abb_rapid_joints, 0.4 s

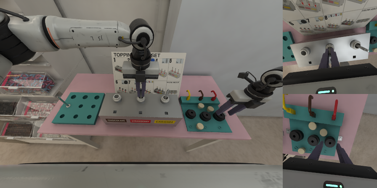R joints 93 83 -107 105 -93 76 -156, 383 -457 44, 0 0 -100, -3 -100 0, 56. L joints 101 13 -97 93 -80 85 -103, 428 2 154, 0 0 -100, -3 -100 0, 9. Torso joints 355. Base. Head 0 52. Camera 145 0 515, 61 0 -79, 0 -100 0
T_ROB_R: MoveAbsJ [93.2,83.2,-107.2,104.7,-93.1,76.5,-156.3], vmax, fine, tool0;
T_ROB_R: g_MoveTo 55.8;
T_ROB_L: MoveAbsJ [100.9,13.1,-96.7,93.0,-79.6,85.4,-102.7], vmax, fine, tool0;
T_ROB_L: g_MoveTo 8.6;
Set_torso [355.4];
Set_base [0.0,0.0,0.0];
Set_head [0.0,52.1];

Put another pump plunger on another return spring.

T_ROB_L: MoveAbsJ [100.9,13.1,-96.6,93.1,-79.7,85.4,-102.6], vmax, fine, tool0;
T_ROB_L: g_MoveTo 27.6;
Set_head [0.1,52.1];
